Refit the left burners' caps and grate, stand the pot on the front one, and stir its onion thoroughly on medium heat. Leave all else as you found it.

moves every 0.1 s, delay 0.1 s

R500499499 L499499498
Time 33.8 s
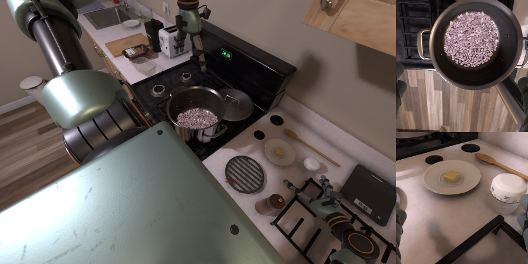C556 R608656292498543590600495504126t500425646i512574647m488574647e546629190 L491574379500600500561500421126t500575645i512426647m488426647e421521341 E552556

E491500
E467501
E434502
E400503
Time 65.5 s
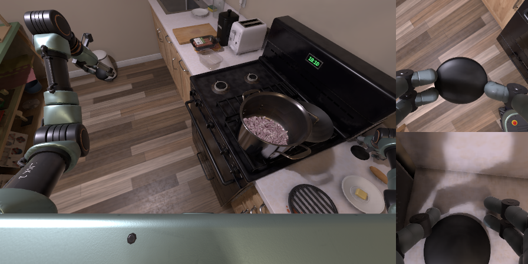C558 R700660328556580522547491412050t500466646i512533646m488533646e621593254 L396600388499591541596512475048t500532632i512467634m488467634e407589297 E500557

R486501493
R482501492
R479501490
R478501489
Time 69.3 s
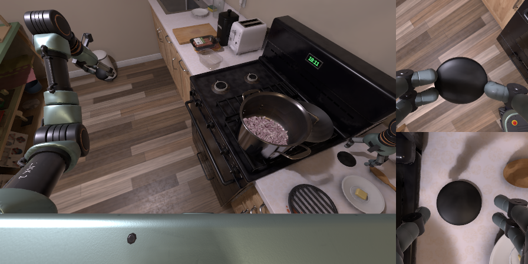C558 R671648316524597509550495413086t500447649i512551650m488549650e634569237 L396600388499591541596512475048t500532632i512467634m488467634e407589297 E500557

Rt500485497i500518497
Rt500490498i500509498m500508498
hold
Rt500499500
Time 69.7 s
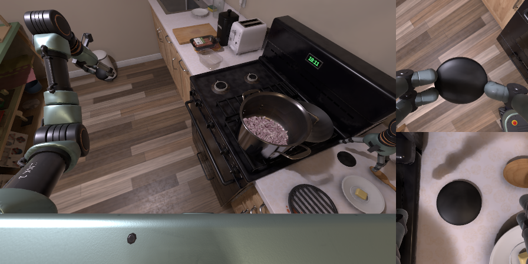C558 R671648316524597509550495413126t500425646i512574647m488574647e634569237 L396600388499591541596512475048t500532632i512467634m488467634e407589297 E500557

R499498498500500501500t500509500i500492500m500492500
R500498499499500503500t500513500i500488500m500488500
R500499499497500506500t500510499i500489499m500489499
R500500500496500509500t500508499i500490499m500489499
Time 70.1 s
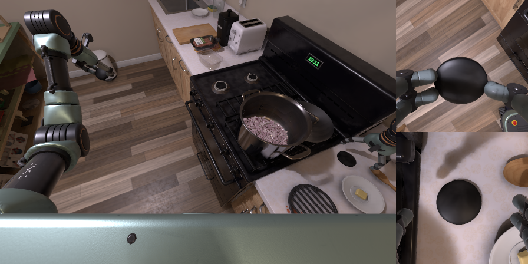C558 R671648316521597507550496413112t500435646i512564647m488564647e634571238 L396600388499591541596512475048t500532632i512467634m488467634e407589297 E500557

R500501500496500510500t500507500i500489500m500489500
R501501501496500511500t500506500i500488500m500487500
R500501501496500510500t500506500i500488500m500487499
R499500500497499508500t500507500i500489496m500489496
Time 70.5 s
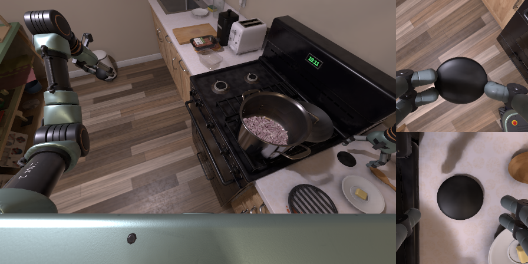C558 R672649317504600501550499414087t500444646i512548647m488547646e628582247 L396600388499591541596512475048t500532632i512467634m488467634e407589297 E500557

R499499499498499504500t500508499i500495499m500494497
Rt500508500i500497497
Rt500509496m500500499
Rt500504500i500493498m500494499
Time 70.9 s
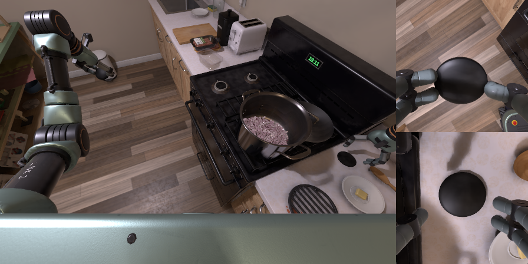C558 R671649317500600499551499414072t500453645i512542644m488541643e627583251 L396600388499591541596512475048t500532632i512467634m488467634e407589297 E500557

Rt500500501i500500499m500500499
Rt500504500i500498500m500498500 Lt500480491m500518492
R499500499t500503497i500502500m500503500
R499505498t500506500i500497500m500497500
R499512498t500510499i500493499m500493499
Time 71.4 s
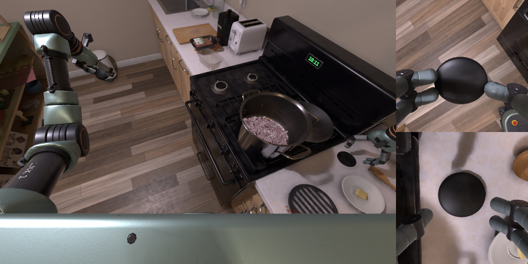C558 R672649317501600499551499414064t500458644i512539643m488539642e627583251 L396600388499591541596512475048t500533632i512467634m488468634e407589297 E500557

R500519498500501500500t500499498i500502500m500502500
R499523499
R499522498
R499517499
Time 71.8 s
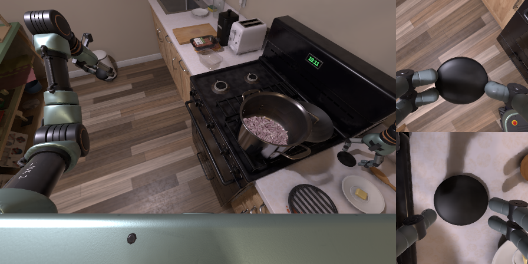C558 R672658316500600499550499414063t500460642i512540643m488540642e624587254 L396600388499591541596512475048t500533632i512467634m488468633e407589297 E500557

R499510499
R499506498500500500500
hold
R499501498
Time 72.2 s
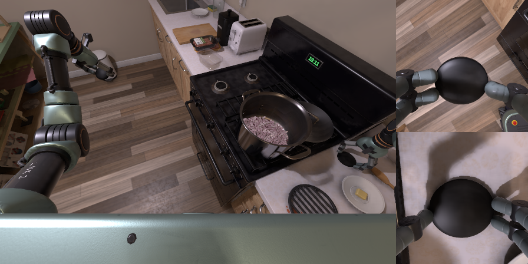C558 R672662316500600499550499414066t500458641i512541643m488541642e623589255 L396600388499591541596512475048t500533632i512467634m488468633e407589297 E500557

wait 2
Rt500504495m500496495
Rt500503500i500497500m500497500
Rt500505501i500495500m500497501
hold
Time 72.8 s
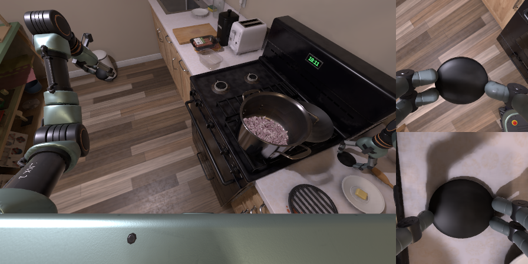C558 R672662317500600499550499414063t500460639i512541642m488539640e623589256 L396600388499591541596512475048t500533632i512467634m488468633e407589297 E500557

R499501498t500504500i500496499m500497500
Rt500504499i500496499
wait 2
R499503498
R499505498
R499507498
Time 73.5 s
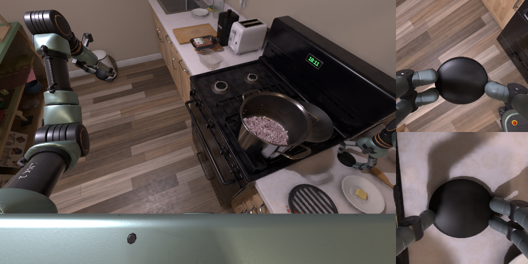C558 R672662317501600499550499414060t500461640i512538642m488538642e623589256 L396600388499591541596512475048t500533632i512467634m488468633e407589297 E500557

R499510498
R499511498
hold
hold
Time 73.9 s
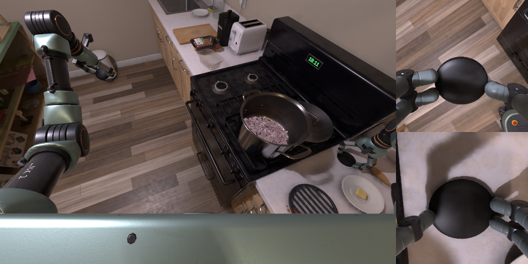C558 R673663317501600499550499414060t500462640i512539641m488539641e623589257 L396600388499591541596512475048t500533632i512467634m488468633e408589298 E500557

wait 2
R499507498t500504499i500496499m500496499
R499504498
R500501498
R500499498
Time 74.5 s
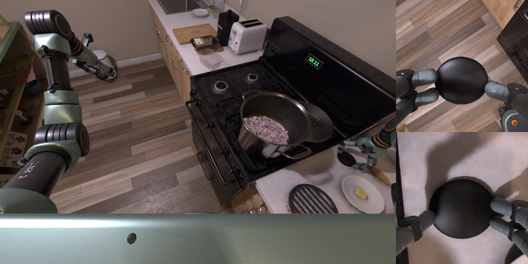C558 R672663317501600499550499414060t500462639i512539641m488539641e623589257 L396600388499591541596512475048t500533632i512467634m488468633e407589298 E500557

R499499498
hold
R499503498
R499508498
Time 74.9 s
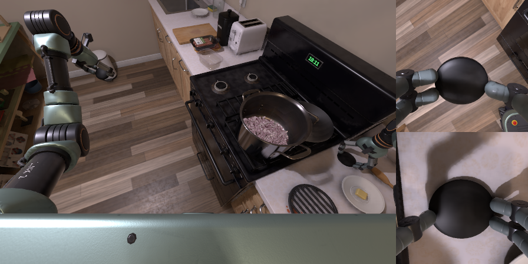C558 R672662317500600499550499414059t500462639i512539641m488539641e623589256 L396600388499591541596512475048t500533632i512467634m488468633e407589297 E500557

R499511498
R499513498
R499514498
hold
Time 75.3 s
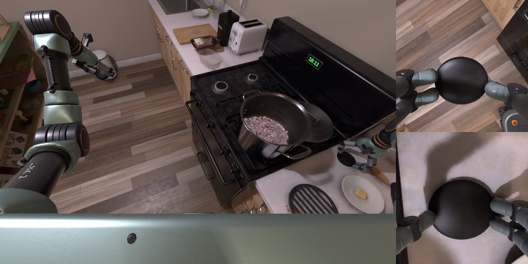C558 R673663317501600500550499414060t500462638i512539640m488539640e623589258 L396600388499591541596512475048t500533632i512467634m488468633e408589298 E500557

R499513498499500501500
hold
hold
Rt500507500i500493500m500493500
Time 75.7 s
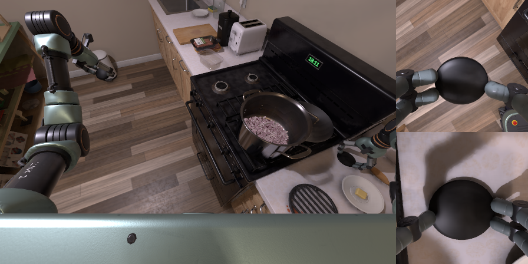C558 R673663318501600499550499414060t500463638i512539640m488539640e623589258 L396600388499591541596512475048t500533632i512467634m488468633e408589298 E500557

Rt500516497i500486498m500486498
Rt500525492i500479495m500478495
Rt500527491i500477495m500477495
Rt500527490i500477494m500477494
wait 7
R499504498
R499494498
R500486498
R500479498
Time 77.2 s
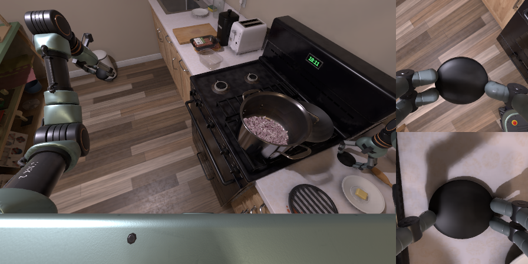C558 R672662317500600499550499414059t500463638i512538640m488539640e622589256 L396600388499591540596512475048t500533632i512467634m488468633e407588297 E500557

R499472497500499500500
R499469497
R501468497500499501500
R503468497500498501500
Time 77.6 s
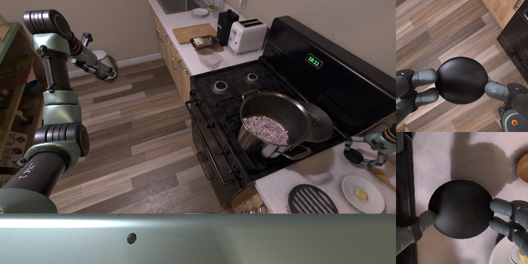C558 R672652316500600498551498414059t500462638i512538640m488538640e626585253 L396599388499591541596512475048t500533632i512467634m488468633e407589297 E500557

R506465496500495501500
R509462494500493500500
R510458493501491500500
R510456492501489500500
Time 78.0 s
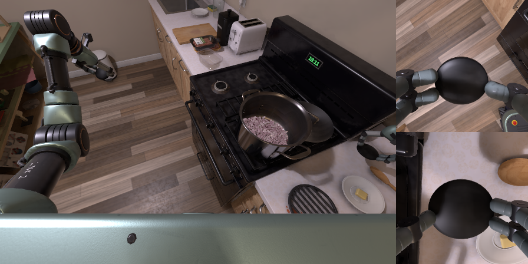C558 R676636315500600499559499419059t500462638i512538640m488538640e630575249 L396600388499591541596512475048t500533632i512467634m488468633e406589297 E500557

R507456493500488500500
R504457495500487500500
R501462498500486500500
R497466499500485501500
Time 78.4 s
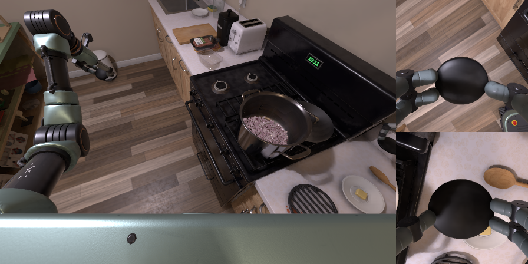C558 R679619314500600499573499432059t500462638i512538640m488538640e633568249 L396600388499591541596512475048t500533632i512467634m488468633e406589297 E500557

R492473501500486501500
R487479503500486500500
R482486506501486500500
R477492508501486500500
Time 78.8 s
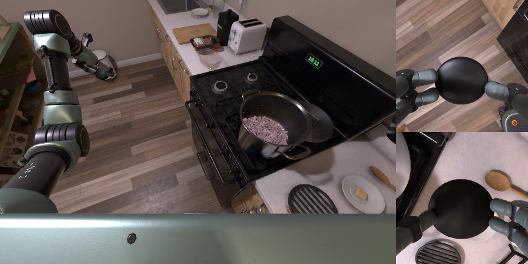C558 R675611315500600499584500446059t500462638i512538640m488538640e633566249 L396600388499591541596512475048t500533632i512467634m488468633e406589297 E500557

R473500511500487500500
R469505513500489500500
R468509513500494501500
R470511511
